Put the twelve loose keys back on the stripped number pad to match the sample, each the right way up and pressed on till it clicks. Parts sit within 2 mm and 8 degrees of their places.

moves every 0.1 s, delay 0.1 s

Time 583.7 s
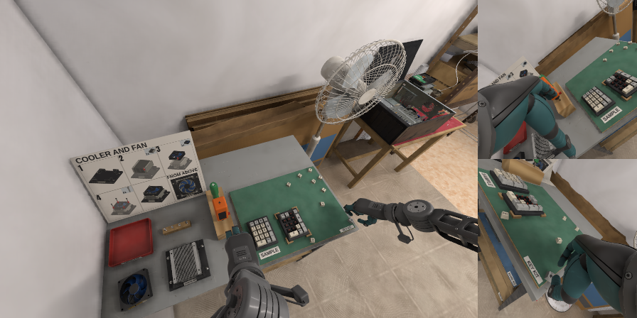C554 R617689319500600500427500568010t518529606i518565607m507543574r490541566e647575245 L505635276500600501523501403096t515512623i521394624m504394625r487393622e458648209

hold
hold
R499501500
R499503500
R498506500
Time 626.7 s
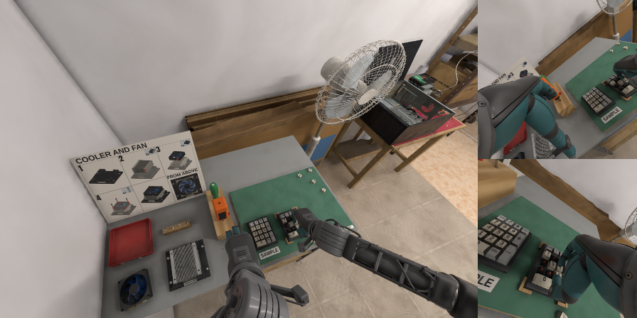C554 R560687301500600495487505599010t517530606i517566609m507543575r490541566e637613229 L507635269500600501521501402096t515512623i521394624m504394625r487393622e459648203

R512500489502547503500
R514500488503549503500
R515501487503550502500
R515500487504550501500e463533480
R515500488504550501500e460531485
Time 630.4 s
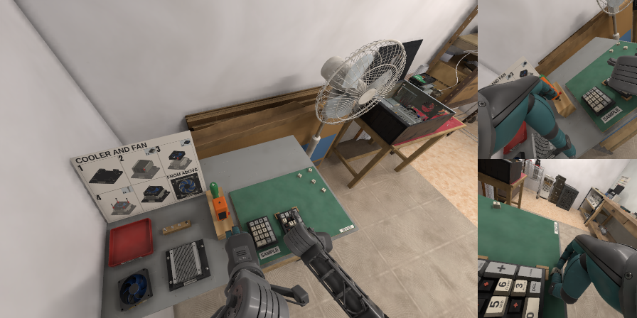C554 R573696298500599512600500498004t518533606i518559608m507543572r490541563e599644218 L505635276500600501523501403096t515512623i521394624m504394625r487393622e458648209

R500498500m500500497
R500495500m500500497r500500497
R500492500
R500488500m500500497r500501497
R500487500
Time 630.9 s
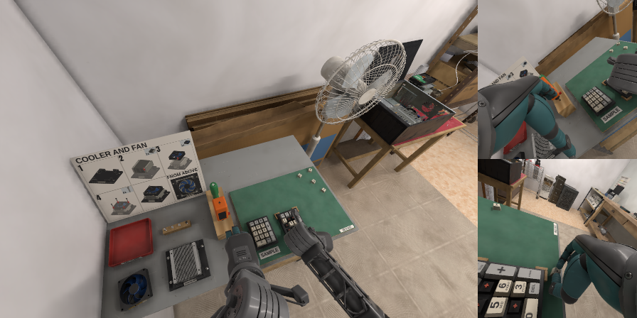C554 R573694298500599512600500498003t518533607i519559609m507544567r490541559e599644219 L505635276500600501523501403096t515512623i521394624m504394625r487393622e458648209

R500489500m500500497r500501498
R500493500
Ri501494497m500501498r500501499
hold
R500500500
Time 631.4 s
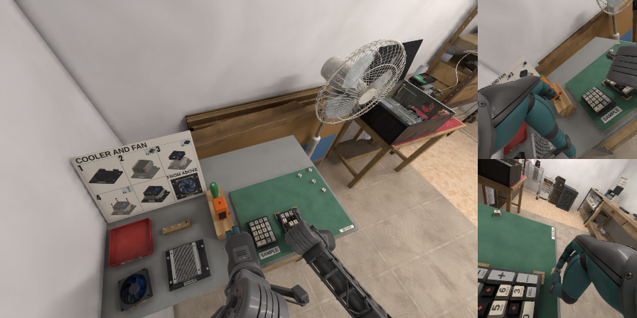C554 R573689298500599513600500498004t518533607i519559609m507544564r490542556e599644219 L505635276500600501523501403096t515512623i521394624m504394625r487393622e458648209

hold
R500499500
R499498500500498500500
R499496501500494500500
R499494501500489500500e515493502
R498493501499482500500
R498494502500476500500
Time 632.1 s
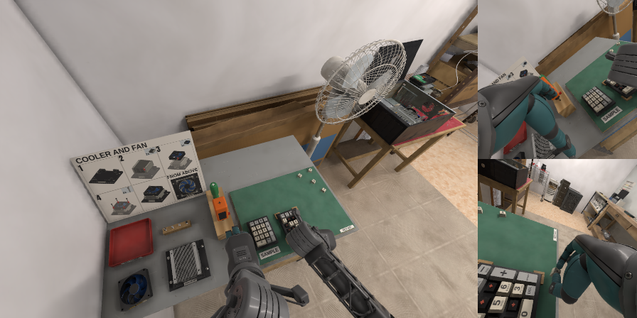C554 R572688298499599512600500506004t518533607i519559609m507545563r490543556e602643219 L505635276500600501523501403096t515512623i521394624m504394625r487393622e458648209

R497497502500471500500
R496499502500468500500
R496499503500468500500e537474502
R495500503500468500500e537471505
R495500504500467500500e535469507
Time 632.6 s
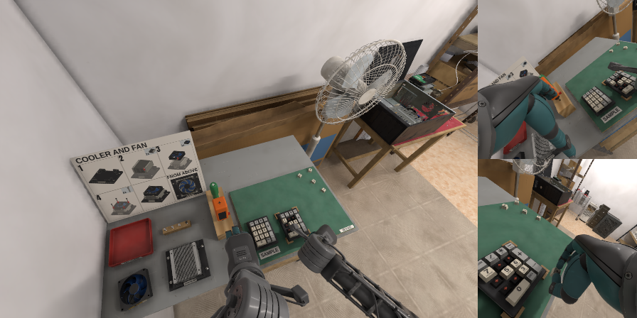C554 R570686300493599510584500554004t518533607i519559609m507545563r490543556e619633218 L505635276500600501523501403096t515512623i521394624m504394625r487393622e458648209

R494500504500467500500e532468509
R494500504500467500500e530466512
R494500504499468500500e527465515
R494500505499468500500
R494500505500468500500
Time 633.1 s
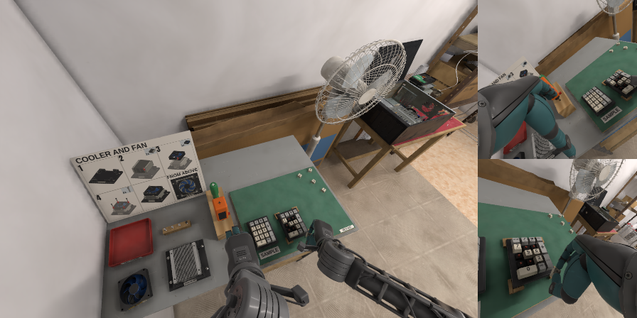C554 R567686301489599504539500592004t518533607i519558609m507545563r490543556e635616224 L505635276500600501523501403096t515512623i521394624m504394625r487393622e458648209

R494500505500467501500
R493500505500467501500
R493500506500467500500
R493500506499468500500
R494500506499468500500
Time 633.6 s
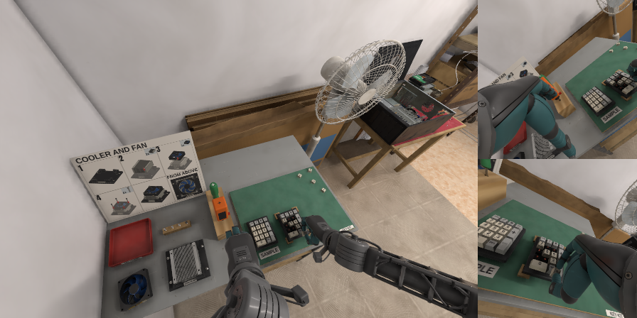C554 R563686304489599498481500598004t518533607i519558609m507545563r490543556e643600235 L505635276500600501523501403096t515512623i521394624m504394625r487393622e458648209

R494499506499469500500
R494500505499470500500
R495500504500472501500
R495500504500474501500
R495499504500475500500e495499515
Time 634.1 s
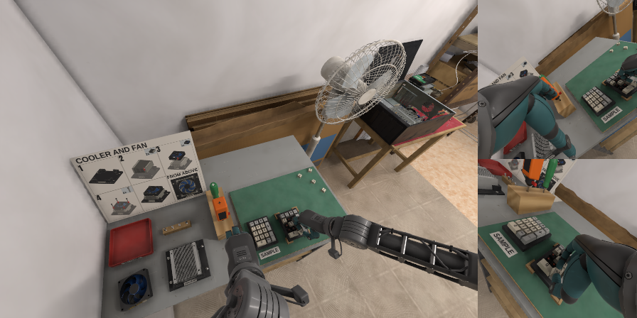C554 R560686306491599492432500574004t518533607i519558609m507545563r490543556e643592246 L505635276500600501523501403096t515512623i521394624m504394625r487393622e458648209

R494499503499474500500
R494500503499472500500
R493500502499470500500
R493499503500468500500
R494499503500467500500
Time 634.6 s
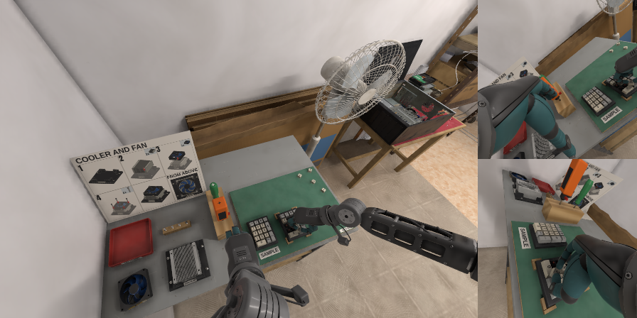C554 R557686308496599488406501534004t518533607i519558609m507545563r490543556e639596252 L505635276500600501523501403096t515512623i521394624m504394625r487393622e458648209

R495500503500467500500
R495500503500468500500
R496500503500472500500
R497501502499477500500
R498502501499484499500
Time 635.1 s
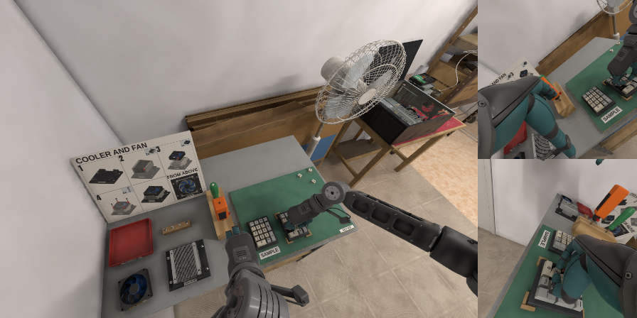C554 R555686309502599489402500478004t518533607i519558609m507545563r490543556e630606260 L505635276500600501523501403096t515512623i521394624m504394625r487393622e458648209

R498503501500491499500
R499502500500496500500t499504498
R501501500500498500500
hold
R500500500
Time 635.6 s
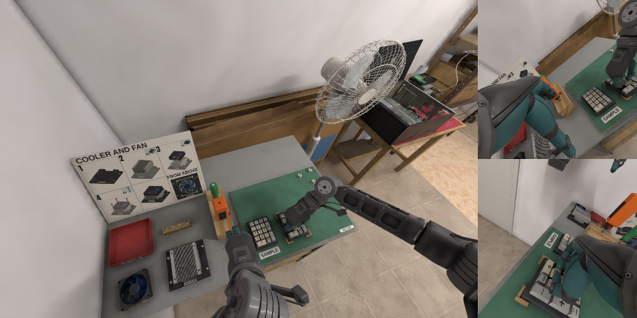C554 R554687309504599489407500462004t517533607i519558609m507545563r490543556e626608263 L505635276500600501523501403096t515512623i521394624m504394625r487393622e458648209

hold
hold
R499502500500502500500
R499503501500504500500
R499505501500505500500
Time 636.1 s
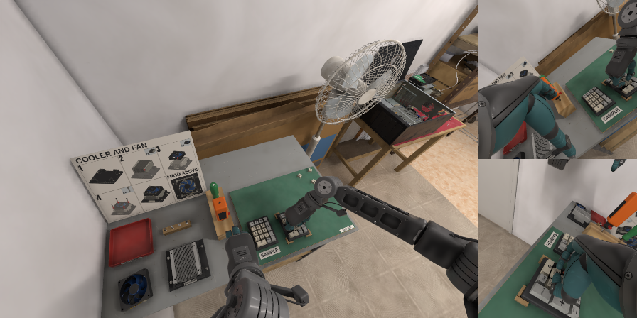C554 R554688309504599489407500464004t517533607i519558609m507545563r490543556e626608263 L505635276500600501523501403096t515512623i521394624m504394625r487393622e458648209

R499506501500505500500
R499506500500503500500
R499504500
R500502500
hold
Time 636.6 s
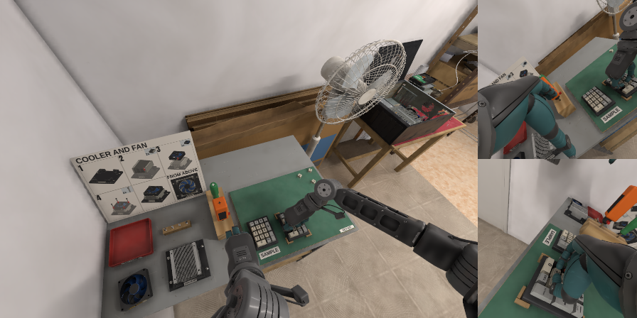C554 R553690310504599488405500469004t517533607i519558609m507545563r490543556e626609262 L505635276500600501523501403096t515512623i521394624m504394625r487393622e458648209

hold
Rt500503498i500496498
Rt500501499i500499499
Rt500499500i500501500
Rt500496501i500503500
Rt500494502i500505500
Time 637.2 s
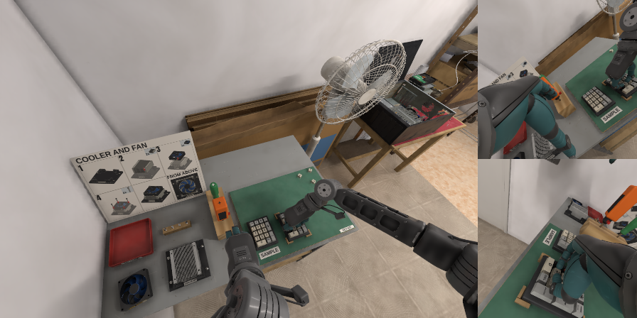C554 R554690310504599488405500469004t517533607i518559608m507545563r490543556e626609262 L505635276500600501523501403096t515512623i521394624m504394625r487393622e458648209

Rt500497501i499506500m500499503r500499503
Rt500499500
Rt500499499
Rt500499499
Rm500500501
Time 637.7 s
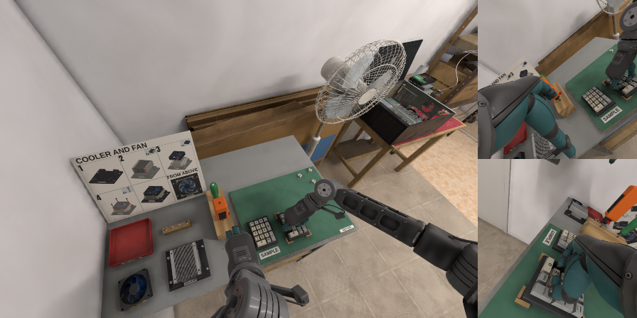C554 R554690310504599488405500469010t517529607i517565608m507544566r490542559e626609262 L505635276500600501523501403096t515512623i521394624m504394625r487393622e458648209

Rm500500504r500499503
R500498500t500501500m500500506r500499505
R500496500i500499499m500500506r500499505
R504496501501500498500r500499504
R508498502501500497500m499500502
R510500503501500497500r500500501
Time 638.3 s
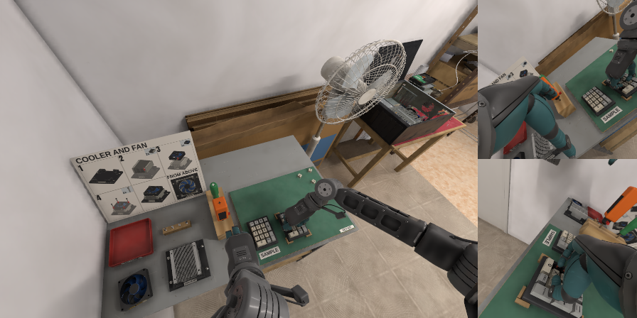C554 R554689310505599489405501469010t517529607i517565608m507543573r490540565e627609262 L505635276500600501523501403096t515512623i521394624m504394625r487393622e458648209

R509502503501500497500
R505505502m500500501
R502507501500500499500
R500506500
R501505500
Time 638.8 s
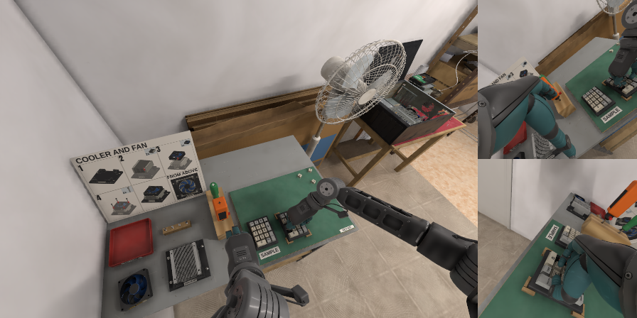C554 R558690311509599490405505469009t517530606i518564607m506543574r490540566e627608262 L505635276500600501523501403096t515512623i521394624m504394625r487393622e458648209

R501505500
Ri499502503
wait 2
R502500499
R502495501i499503504
R503491507501504499500
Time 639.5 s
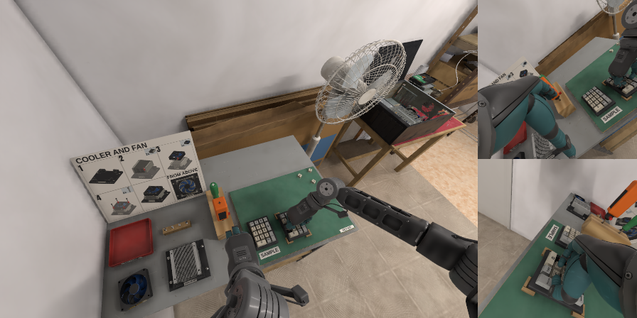C554 R558690311509599490405505469009t517529606i518564608m506543574r490540566e627608262 L505635276500600501523501403096t515512623i521394624m504394625r487393622e458648209

R505489517501508500500i500501501
R510492534502516501500i500499499e500495505
R514496550503523502500i500499498
R518498561504528502500i500499498
R519499565504531502500
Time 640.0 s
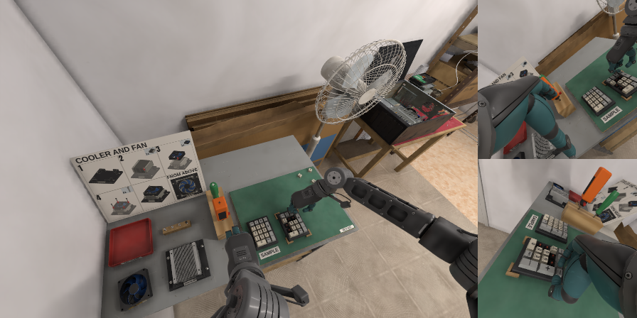C554 R562686327505599491400504494010t517529606i517565608m506543574r490540566e627606264 L505635276500600501523501403096t515512623i521394624m504394625r487393622e458648209

R520499567505532501500
R520500568505532501500
R519500566505531501500
R517502560505529500500e478501520
R513505547504523499500
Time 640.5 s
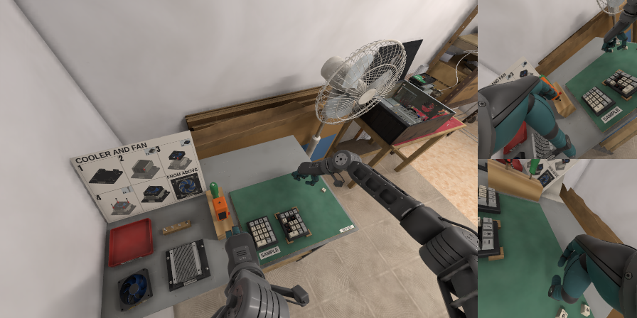C554 R572687362499600496413501549010t517529607i517565608m506543574r490540566e618610272 L505635276500600501523501403096t515512623i521394624m504394625r487393622e458648209

R509508532503515499500
R504510516502508499500
R501508506
R500504501
R500502500
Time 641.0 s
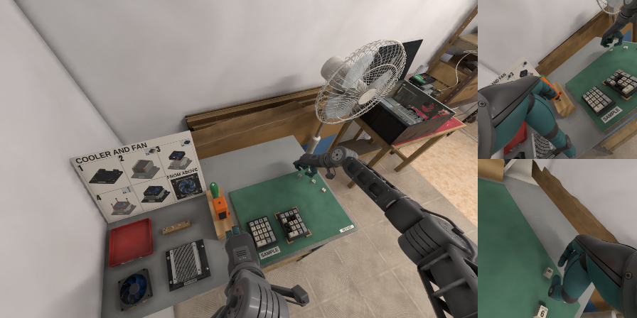C554 R575691373500600499424500565010t517529607i517565608m506543574r490540566e609611278 L505635276500600501523501403096t515512623i521394624m504394625r487393622e458648209

hold
hold
R498502499
R496505499
R494509498
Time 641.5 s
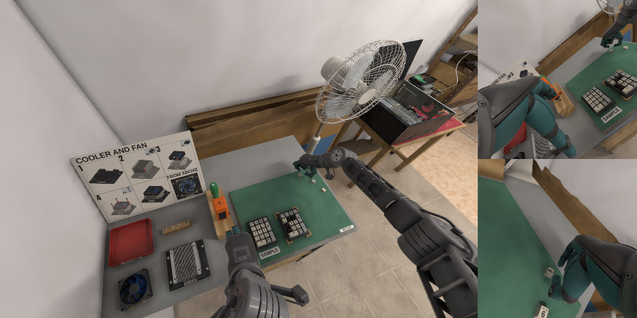C554 R575692373500600500424500564010t517529607i517565608m506543574r490540566e609611278 L505635276500600501523501403096t515512623i521394624m504394625r487393622e458648209

R495511498500499500500
R497511499
R499508500
hold
R500501500
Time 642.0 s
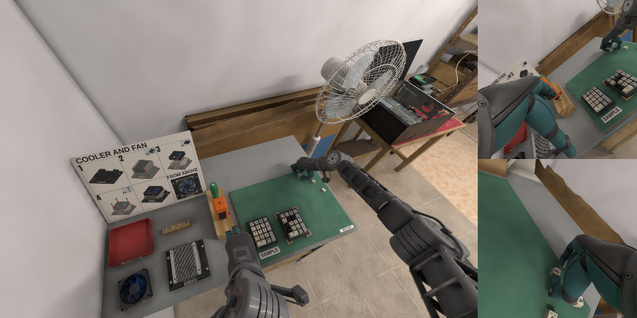C554 R573696373500600500423500564010t517529607i517565608m506543574r490540566e606613278 L505635276500600501523501403096t515512623i521394624m504394625r487393622e458648209

hold
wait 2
Rt500504500i500495500
hold
Rt500504500i500495500
Ri501495500
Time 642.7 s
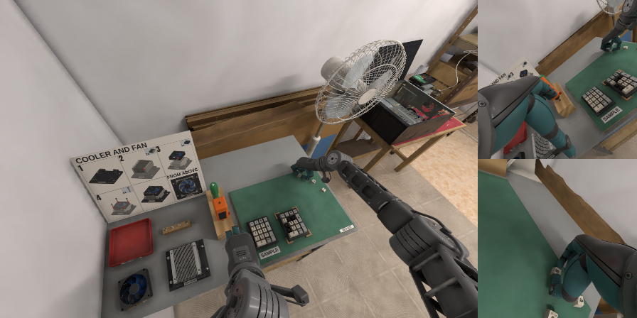C554 R573696372500600500423500564005t517533607i518561608m506543574r490540566e606613278 L505635276500600501523501403096t515512623i521394624m504394625r487393622e458648209

Rt500502500i500495500
Rt500498500i500499500
Rt500500498i500498498m500500499r500500499
Rt501503497i501496497m500500497r500500497
Rt501505498i501494498
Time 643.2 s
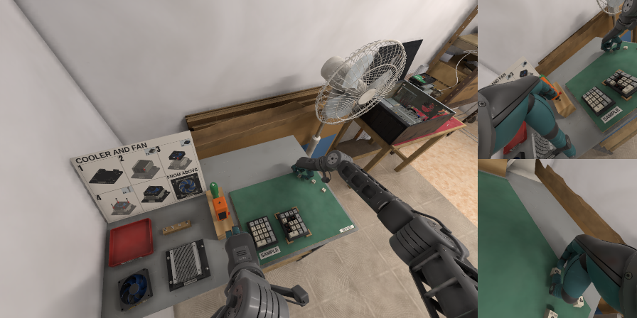C554 R573696372500600500423500564004t517532606i518559608m506543574r490540565e606613278 L505635276500600501523501403096t515512623i521394624m504394625r487393622e458648209

R500500500i501495498m500500497r500500497
Rm500500497r500500497
R500497500i501495497m500500497
R500494500m500500497r500500497
R500489500
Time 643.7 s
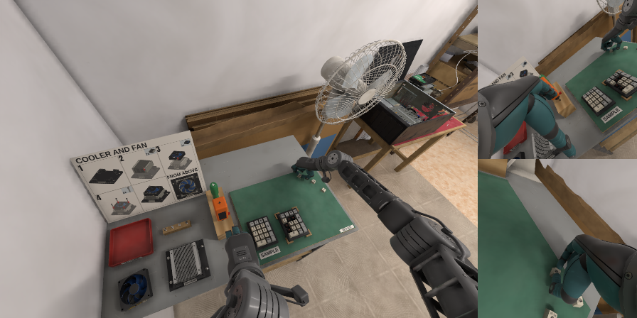C554 R573696372500600500423500564003t518533607i518558608m506543569r490540561e606613278 L505635276500600501523501403096t515512623i521394624m504394625r487393622e458648209

R501487500m500500497r500501497
R501488500
R500491500m500500497r500501498
R500495500
hold
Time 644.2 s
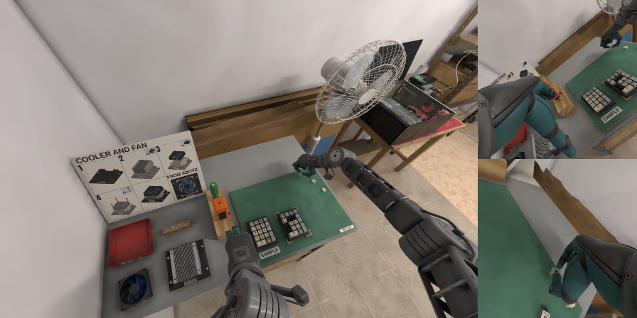C554 R573690373500600500423500564003t518533607i518558608m506543565r490541557e610611277 L505635276500600501523501403096t515512623i521394624m504394625r487393622e458648209

Rm500501499r500501499
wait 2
R499498499500501500500
R499496498500503500500
R499494495500509500500
R497493491500514500500
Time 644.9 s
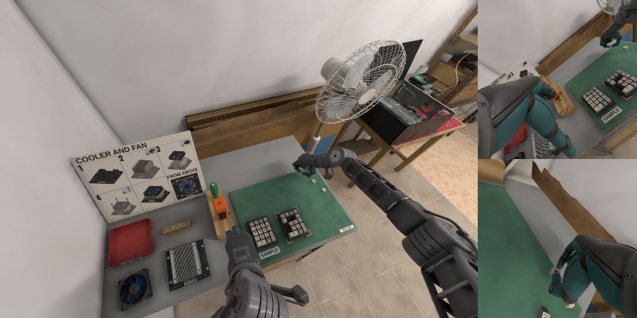C554 R573689372500600500425500566003t518533607i518558608m506544563r490542556e611611277 L505635276500600501523501403096t515512623i521394624m504394625r487393622e458648209

R495494484500520500500
R492496480500524500500e522500479
R490498476500527500500e515511474
R488499475500528501500e508520472
R488499473501530500500e504520474
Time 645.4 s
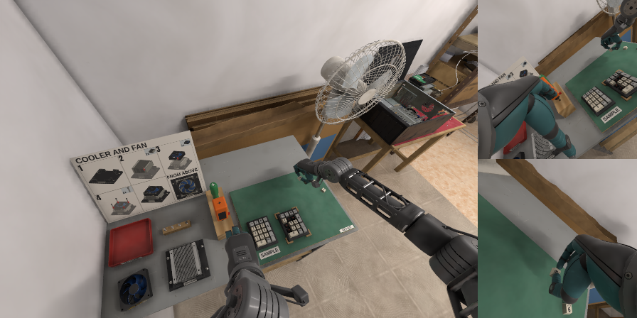C554 R569686362500600499457501590003t518533607i518558608m506544563r490542556e621611267 L505635276500600501523501403096t515512623i521394624m504394625r487393622e458648209

R488500471501532500500
R487500469501533500500
R487501468500533500500
R487500468500533500500
R487500468500533500500
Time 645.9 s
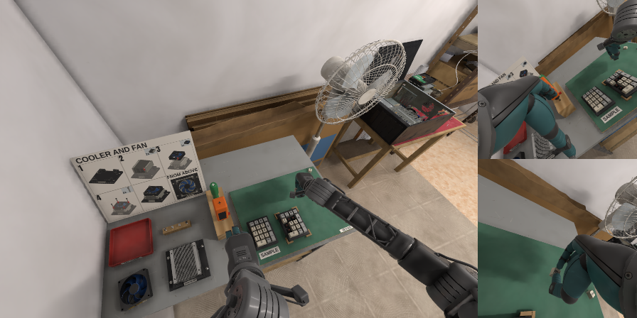C554 R563686347500600500512500599003t518533607i518558608m506544563r490542556e621621255 L505635276500600501523501403096t515512623i521394624m504394625r487393622e458648209

R487501467500533500500
R487502467500533500500
R486501467500533500500
R486501468499533499500e469521495
R487501471499532499500
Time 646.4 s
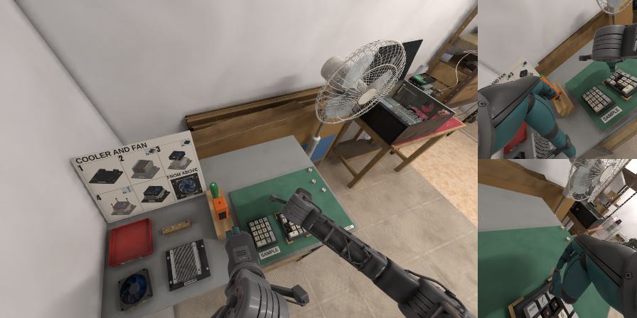C554 R557686330499600501566500575003t518533607i518558608m506544563r490542556e610633249 L505635276500600501523501403096t515512623i521394624m504394625r487393622e458648209

R489501475499531500500t499505497i501496498m500501499r500501500
R491502479499527500500
R493503484499521500500
R496503490499515499500
R498503495499508499500
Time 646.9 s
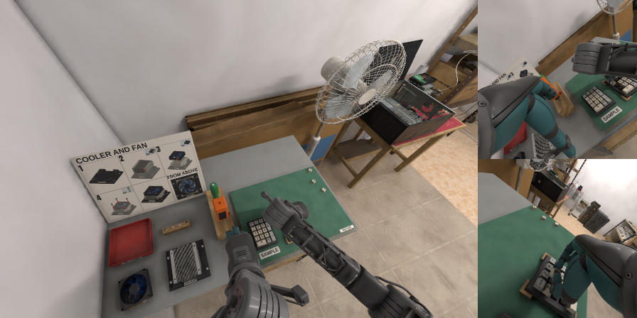C554 R553686319499600501593500537004t517533607i519558608m506545562r490543556e595642246 L505635276500600501523501403096t515512623i521394624m504394625r487393622e458648209

R498502498499503500500
R499502499500501500500
R500501500
hold
hold
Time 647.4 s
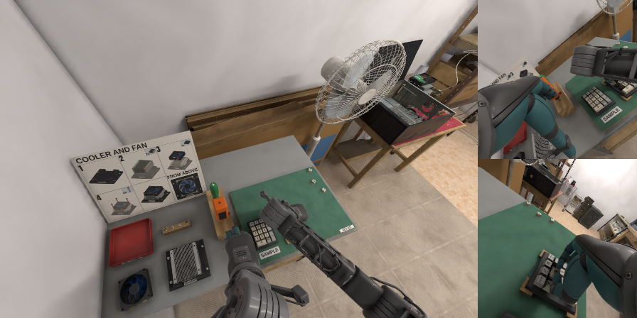C554 R552687318500600500595500532004t517533606i519559608m506545562r490543556e592643245 L505635276500600501523501403096t515512623i521394624m504394625r487393622e458648209

R500501500500502500500
R500503499500504500500
R499505499500506500500
R500507499500505500500
R500506500500503500500
R500505500
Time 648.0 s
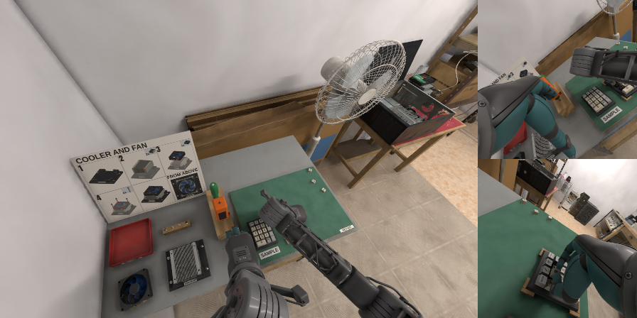C554 R552689317500600500597500526004t517533606i519559608m506545562r490543556e590644245 L505635276500600501523501403096t515512623i521394624m504394625r487393622e458648209

hold
hold
hold
Rt501502499i500498499
Rt500499500i500499500
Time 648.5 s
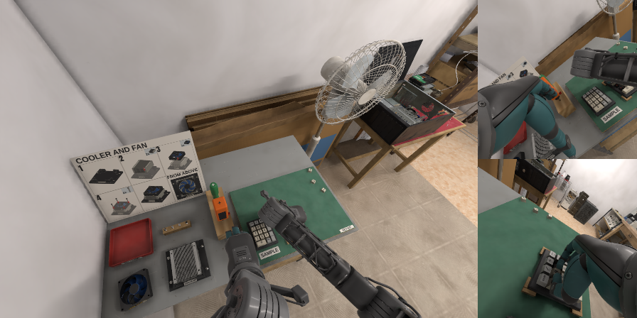C554 R552690317500600500597500525004t517533606i519559608m506545562r490543556e589644245 L505635276500600501523501403096t515512623i521394624m504394625r487393622e458648209

Rt500498500i500502500
Rt500495502i500505500
Rt500497500i499506500m500499502r500499502
Rm500499507r500498506
Rm500498507r500497507
